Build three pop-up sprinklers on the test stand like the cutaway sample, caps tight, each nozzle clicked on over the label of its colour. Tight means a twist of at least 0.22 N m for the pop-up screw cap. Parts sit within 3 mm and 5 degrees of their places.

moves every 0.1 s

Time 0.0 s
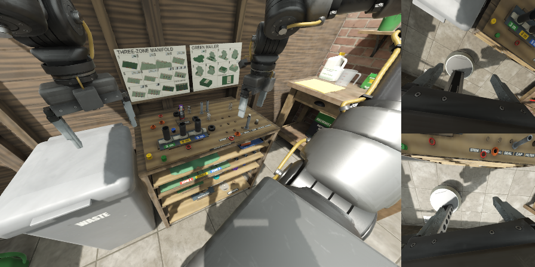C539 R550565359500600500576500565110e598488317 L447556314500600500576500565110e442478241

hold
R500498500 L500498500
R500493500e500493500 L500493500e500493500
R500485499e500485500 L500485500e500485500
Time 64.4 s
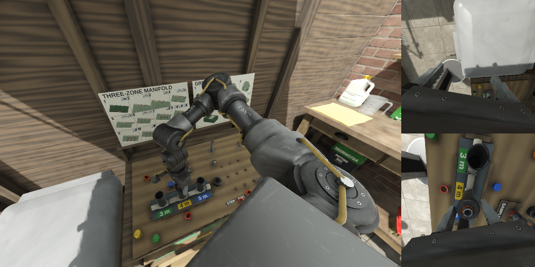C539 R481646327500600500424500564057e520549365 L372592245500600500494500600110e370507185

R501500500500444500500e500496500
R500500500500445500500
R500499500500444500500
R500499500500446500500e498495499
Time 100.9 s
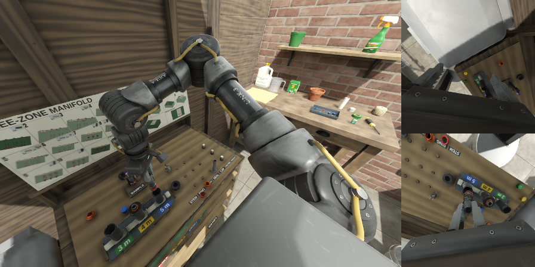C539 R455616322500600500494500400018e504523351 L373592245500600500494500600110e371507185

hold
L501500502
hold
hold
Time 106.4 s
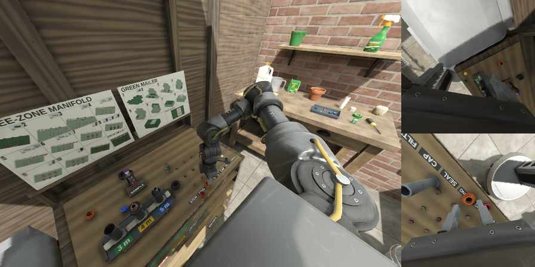C539 R513659345500600500527500404040e560558369 L373591245500600500494500600110e370507185

hold
hold
hold
hold
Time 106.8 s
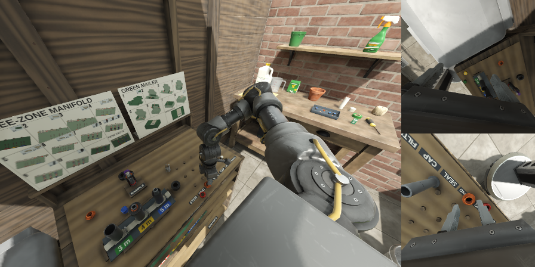C539 R513659345500600500527500404040e560558369 L372592245500600500494500600110e370507185

hold
R499510499500499500500
R499519498
R499523499
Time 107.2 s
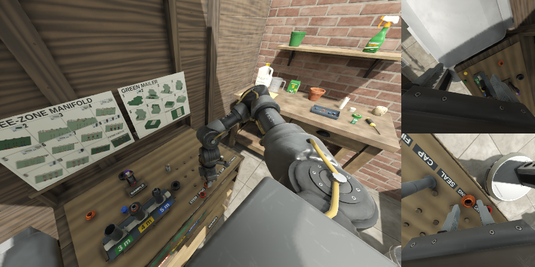C539 R513664345500600500528500404040e558561369 L372592245500600500494500600110e370507185

R499520500
R500513500
R501505499
R500501500
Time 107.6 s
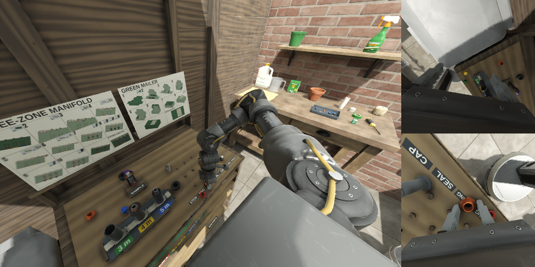C539 R513669345500600500528500404040e557565369 L372592245500600500494500600110e370507185

hold
R500500500
R500500500500499500480
hold
hold
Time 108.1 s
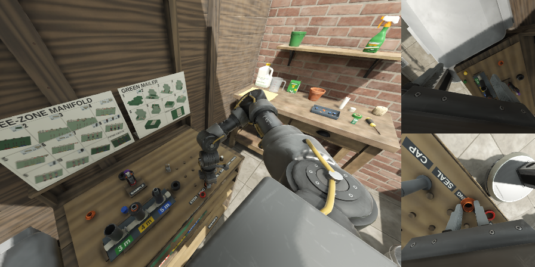C539 R513669345500600500529500404024e557565369 L372592245500600500494500600110e370507185

hold
R500499500
R500496500500500500495
R499491499
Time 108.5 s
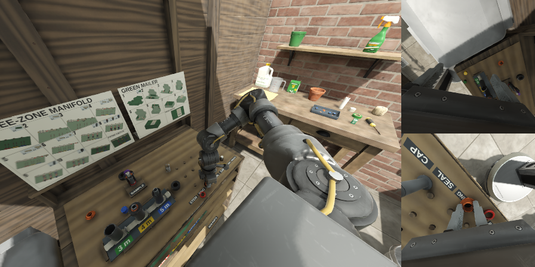C539 R513668345500600500529500404024e558565369 L372592245500600500494500600110e370507185

R493479497
R485468494
R473464489
R463465484
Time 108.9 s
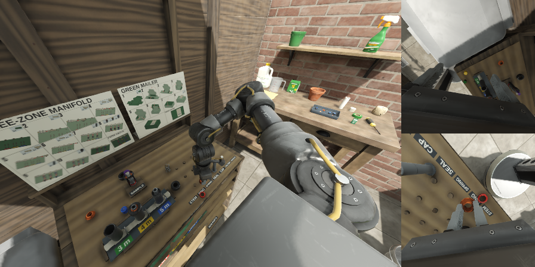C539 R504655342500600500529500404024e551558369 L372592245500600500494500600110e370507185

R457467482
R454469481
R454472481e448476489
R454473481
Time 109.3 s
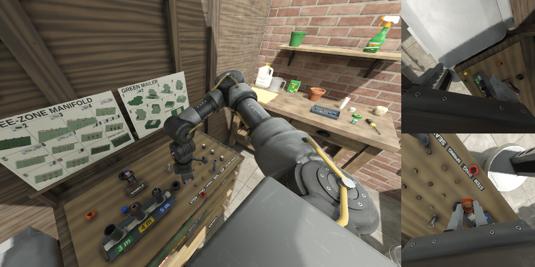C539 R485642334500600500529500404024e531548367 L372592245500600500494500600110e370507185

R453473481
R452474480
R452476480
R455479481e459479476
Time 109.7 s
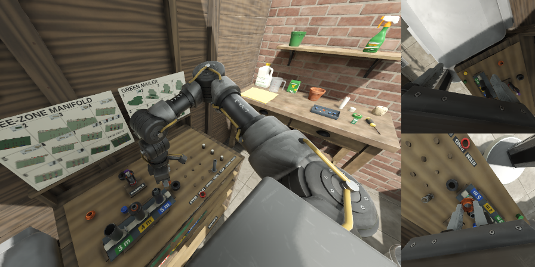C539 R465631326500600500529500404024e511539360 L372592245500600500494500600110e370507185

R463486485e466479477
R474493489e476486482
R487498495
hold
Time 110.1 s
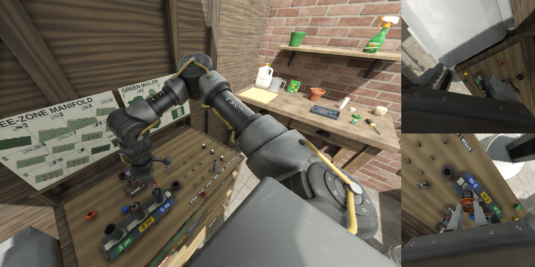C539 R455628322500600500529500404024e501533353 L373592246500600500494500600110e370507185

hold
hold
hold
hold
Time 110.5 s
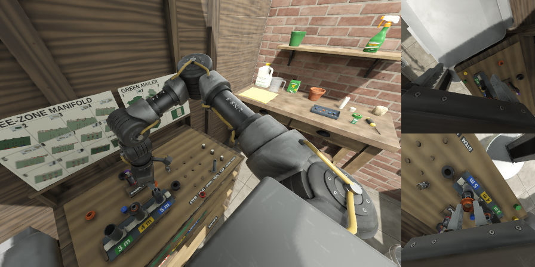C539 R455629322500600500529500404024e501533353 L372592245500600500494500600110e370507185

hold
hold
hold
hold
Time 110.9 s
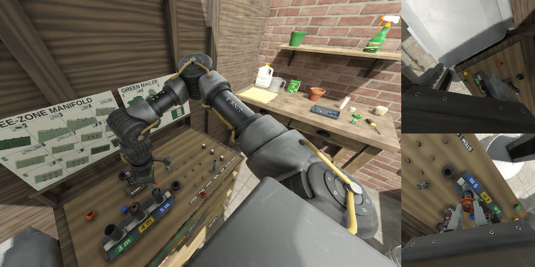C539 R455629322500600500529500404024e501533353 L372592245500600500494500600110e370507185

R501507500501501500500
R501514500
R500517500500501500500
R500517501
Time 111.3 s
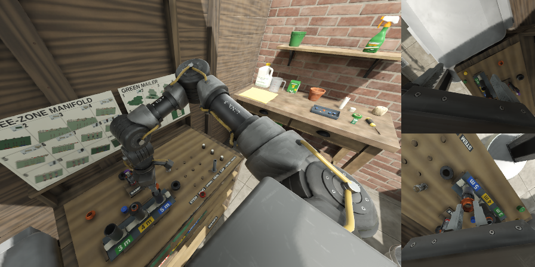C539 R455634322500600500528500404024e500537353 L373592245500600500494500600110e370507185

R500516501
R500515500
R500516500
R499515500
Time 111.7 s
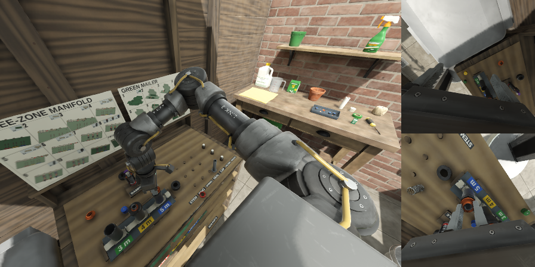C539 R455641322500600500528500404024e498542354 L372592245500600500494500600110e370507185

R500511500
R500505500
hold
hold
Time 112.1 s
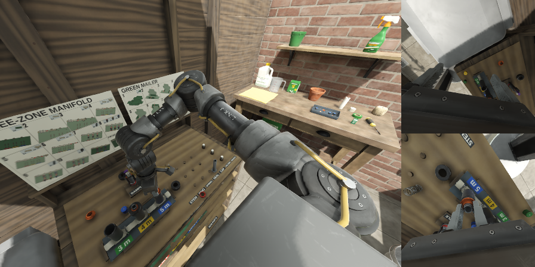C539 R455643322500600500528500404024e498545354 L372592245500600500494500600110e370507185

R500500500500500500511
hold
hold
hold
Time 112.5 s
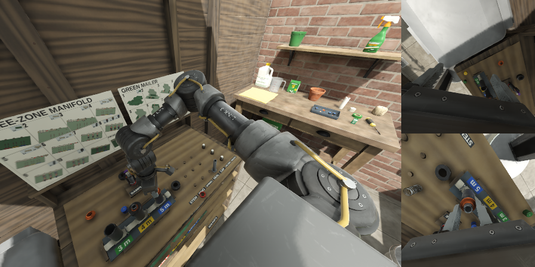C539 R455643322500600500528500404035e498545354 L372592245500600500494500600110e370507185

R501494500
R501483500
R503477505500499500529
R509480512500496500500
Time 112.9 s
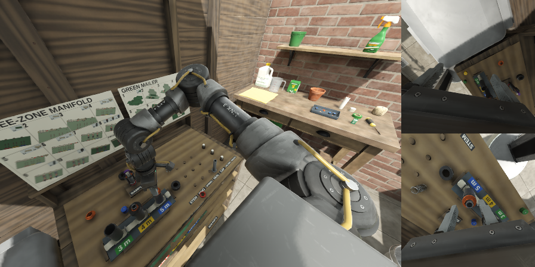C539 R456636324500600500529500404056e500540354 L373592245500600500494500600110e370507185

R515490520500494500500
R520502526500494500500
R522515529500495500500e525505514
R521529529500495500500
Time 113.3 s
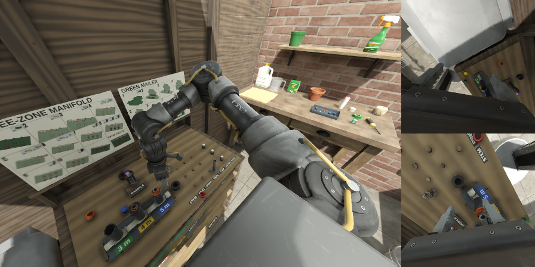C539 R464639335500600500537500407064e510539359 L372592245500600500494500600110e370507185

R520539527500495500500
R517545522500496500500
R512541516500496500500
R507532509501497500500
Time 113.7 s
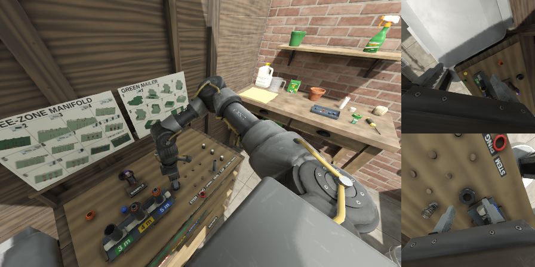C539 R471657343500600500543500410064e516551363 L372592245500600500494500600110e370507185

R503521504501498500500
hold
hold
hold
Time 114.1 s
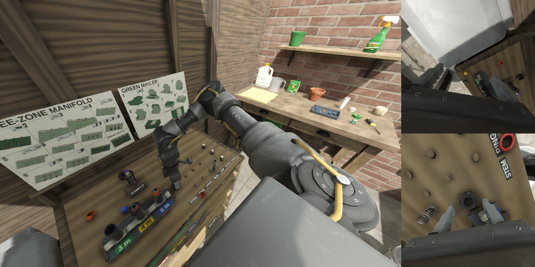C539 R471660344500600501544501410064e516555364 L372592245500600500494500600110e370507185

hold
R500500500
hold
hold
R499510499499500500500
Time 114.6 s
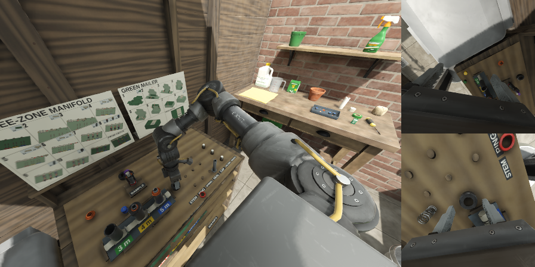C539 R471661344500600501544501410064e516555364 L372592245500600500494500600110e370507185

R499521499
R500525500
R499521500
R499513500
